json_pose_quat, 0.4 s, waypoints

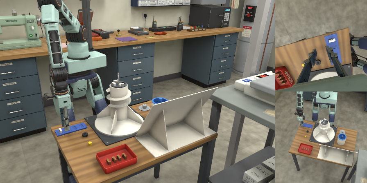R 353 -261 68, 2 -1 -100, -99 14 -2, 40. Base. Camera 1421 -655 737, -71 58 -40, 63 77 1
{"arm": {"position": [0.353, -0.261, 0.068], "rotation": [0.005, -0.656, 0.755, -0.011], "gripper": 0.040}, "base": [0.000, 0.000, 0.000]}

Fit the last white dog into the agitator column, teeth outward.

{"arm": {"position": [0.297, -0.271, 0.057], "rotation": [0.002, -0.657, 0.754, -0.004]}}
